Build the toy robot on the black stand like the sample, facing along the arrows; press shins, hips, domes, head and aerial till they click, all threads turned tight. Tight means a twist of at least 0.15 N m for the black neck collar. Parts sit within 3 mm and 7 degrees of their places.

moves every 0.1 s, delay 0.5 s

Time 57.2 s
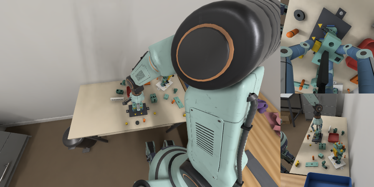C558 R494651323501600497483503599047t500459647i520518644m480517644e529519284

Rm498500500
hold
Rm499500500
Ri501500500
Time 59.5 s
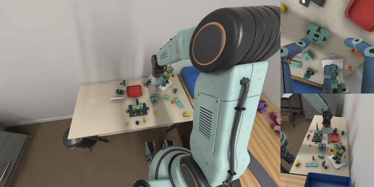C558 R525649359500600498486502599082t500451647i542524647m458524647e541527299

R484521538502501500500
R488515528
R492510518
R496505508
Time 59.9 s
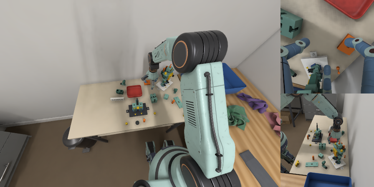C558 R520660379501600498487502599082t500451647i542524647m458524647e537544313

hold
hold
R499500500
R499501500
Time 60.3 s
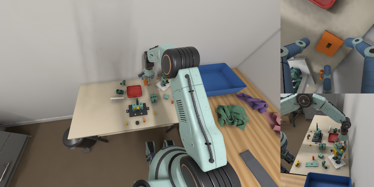C558 R515667391501600499488501599082t500451647i542524647m458524647e534558320

R499506500
R500511500
R500512500
R500510500
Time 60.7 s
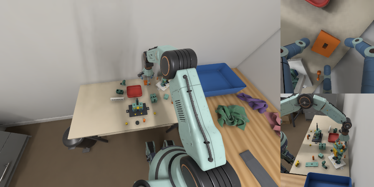C558 R514667392501600500488500599082t500451647i542524647m458524647e534558320

R500507500
hold
R500500500
hold
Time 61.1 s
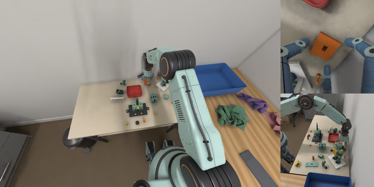C558 R514671392501600500488500599082t500451647i542524647m458524647e533560321

Rt500506500i495497500m505497500
Rt500512500i490494500m510494500
Rt500512500i490494500m510494500
Rt500501500i498499500m502499500
Rt500503499i494497499m505497499
Rt500507498i490494498m510494498
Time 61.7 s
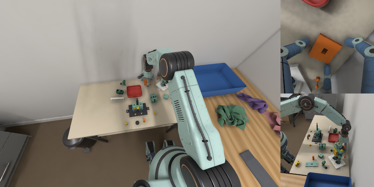C558 R514672392501600500488500599082t500451647i542524647m458524647e533561322

Rt500510498i488493497m512493497
hold
Rt500508498
hold
hold
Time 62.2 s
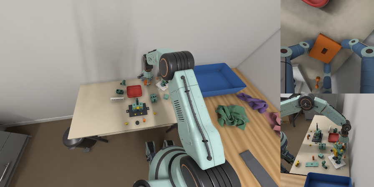C558 R514672392501600500488500599063t500461647i535519647m465520647e533561322

R499491497
R497481492
R494473482
R492468472500499500500
R490465467
R489465465
R489465465499499500500
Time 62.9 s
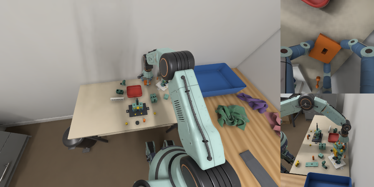C558 R514670391501600500488500599063t500462646i535519647m465520646e533558320

R489464464i488495497m512495497
R489465463
R489467463
R488469462498499500500
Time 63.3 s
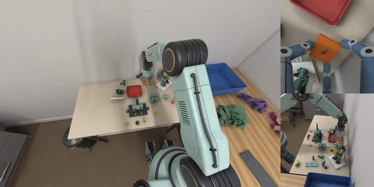C558 R510656379500600501487499599063t500462646i535519647m465520646e533540309

R488470460
R487472459
R487474458499499500500
R487476457
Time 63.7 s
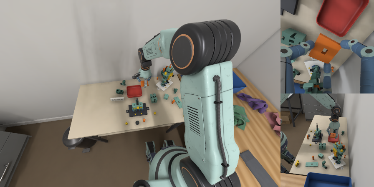C558 R505639361500600501486499599063t500462646i534520647m465520646e534525295

R486477457499499500500
R487484458
R489493464
R492504477
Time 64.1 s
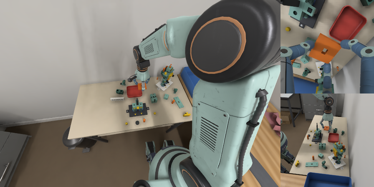C558 R500627343500600500485500599063t500462646i534520647m465520646e536515280

R496512491
R499510498
R500504500
hold
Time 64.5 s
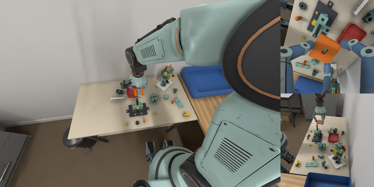C558 R495620326500600501484500599063t500462646i534520647m465520646e540509268

hold
hold
R500502500
R501507500
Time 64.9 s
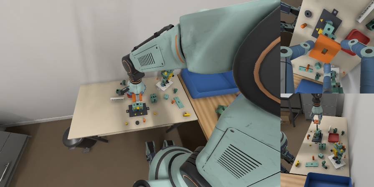C558 R494623323500600500484500599063t500462646i534520647m465520646e539509268

R501512500
R500515501
R500514500501500500500t500507499i487496497m512496497
R500510500
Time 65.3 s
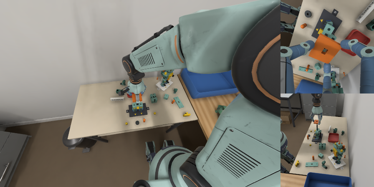C558 R494624323500600500484500599063t500462646i534520647m465520646e539509269

R500507500
R500505500
R500504500
hold
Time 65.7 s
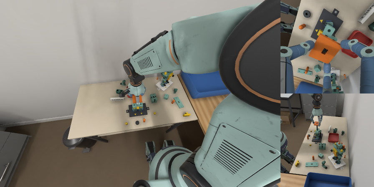C558 R494629323500600500484500599063t500462646i534520647m465520646e537510271

hold
hold
R500508501
R500516501
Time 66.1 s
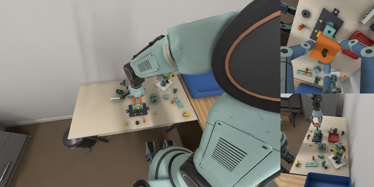C558 R494632323500600500484500599063t500462647i534520647m465520646e536511273

R500520501
R500522501
R500522501
R500519501
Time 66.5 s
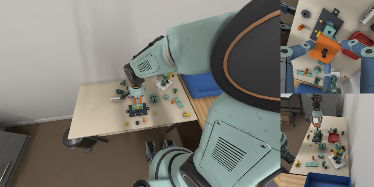C558 R494633323500600500484500599063t500462647i534520647m465520646e536512274

R500514501
R500509501
hold
R500501500
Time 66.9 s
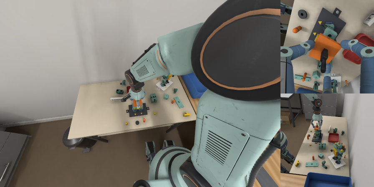C558 R494642323500600500484500599063t500462647i534520647m465520646e532515279

hold
hold
Rt500505499i491497498m510497498
Rt500502500i497499500m503499500
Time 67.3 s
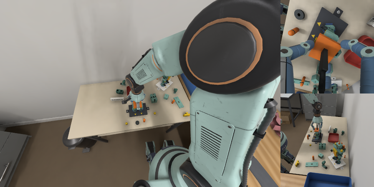C558 R494647323500600500484500599063t500462647i534520647m465520646e531516281

Rt500499500i501501500m499501500
Rt500497500i503502500m497502500
Rt500495500i504503500m496502500
Rt500493500i505503500m495503500
Rt500495500i503502500m497501500
Rt500498500
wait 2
R501491501
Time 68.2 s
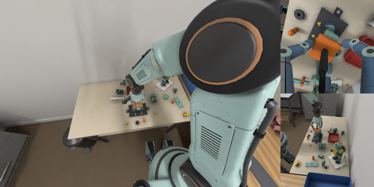C558 R494647323500600500484500599073t500456647i539523647m461523646e531516281

R505482504500499500500
R518480511
R531484519500498500500
R538496524500498500500
R540508526500498500500
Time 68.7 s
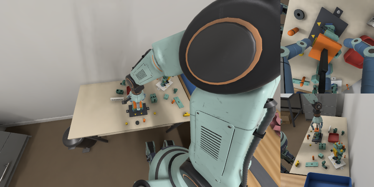C558 R494645323500600500484500599077t500454647i540523647m460523646e531516280

R539519524500498499500
R537527523500498499500
R532531520500498499500
R528532518500498499500
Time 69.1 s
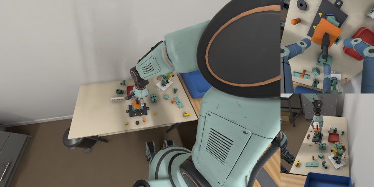C558 R504639329500600500482500598077t500454647i540523647m460523646e537514279

R518527511
R509521505
R502511502501500500500
R500503500
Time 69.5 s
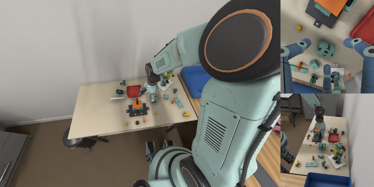C558 R520648340500600499479500598077t500454647i540523647m460523646e540519289

hold
R500500500
R500501500
R500507500
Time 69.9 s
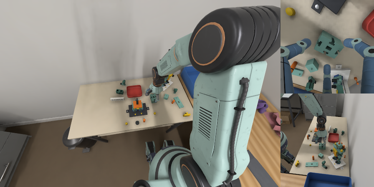C558 R527659344500600499477501597077t500454647i540523647m460523646e541525296

R500513500
R500514500
R500512500
R500507500
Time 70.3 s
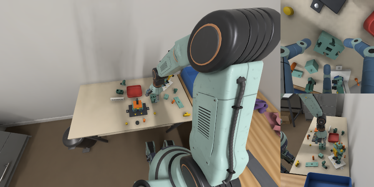C558 R527659344500600500477500597077t500454647i540523647m460523646e541525296

hold
hold
Rt500506500i495497500m505497500
Rt500512500i490494500m511494500
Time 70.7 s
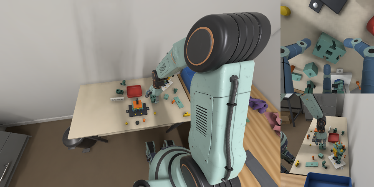C558 R527664344500600500477500597077t500454647i540523647m460523646e540528299

Rt500512500i490494500
Rt500511500i489494500m511494500
Rt500504499i496497499m504498499
Rt500508498i491495497m508495498
Rt500511496i487492495m513493495
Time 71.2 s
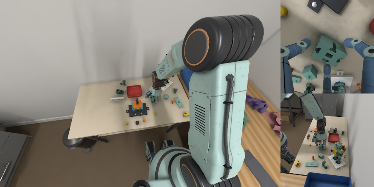C558 R527665344500600500477500597071t500457647i538522647m462522647e540528300

Rt500512496i486492495m514492495
Rt500510497
hold
hold
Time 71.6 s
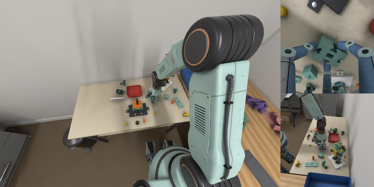C558 R527665344500600500477500597050t500468647i529517647m471516646e540528300

R500491500
R499481499500499500500
R497470497500495500500
R494461496500491500500
R490457493500486500500
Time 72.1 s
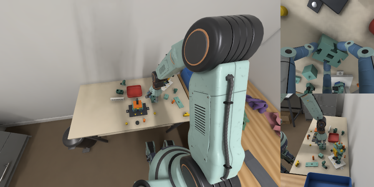C558 R527665344500600500477500597046t500470646i528516646m472516646e540528300

R485456489500481500500
R482457487499475500500i486494495m514493495
R479458485499471500500
R477459484499469500500
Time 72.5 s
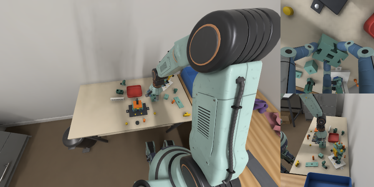C558 R526655343500600500472500596046t500470646i528516646m472515646e541521291

R477461483500468500500
R476466483500466501500
R475470483499465501500
R475476483499465500500
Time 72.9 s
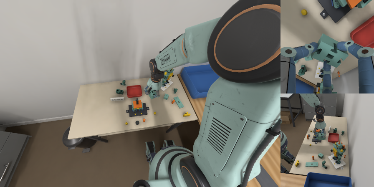C558 R519636339500600500443500582046t500471646i527516646m472515646e542512277

R475480483500465500500
R477488484500468501500
R480497486499472501500
R487507491499482500500
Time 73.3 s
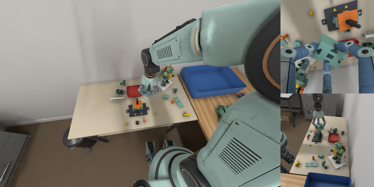C558 R509620331500600501410499545046t500471646i527516646m472516646e544508266

R494513497500493500500
R499509499500498501500
hold
R500500500
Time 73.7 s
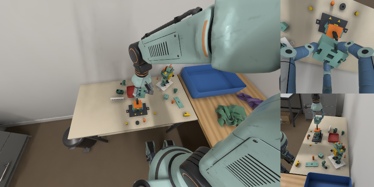C558 R497613323499600500400499490046t500471646i527516646m472516646e544506263

hold
hold
R501500500
R501501500500500499500i486494495m515494495
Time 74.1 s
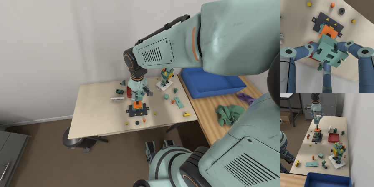C558 R496616322499600500401499483046t500471646i527516646m472516646e543507264

R500507500
R500512500
R500515501
R500514500
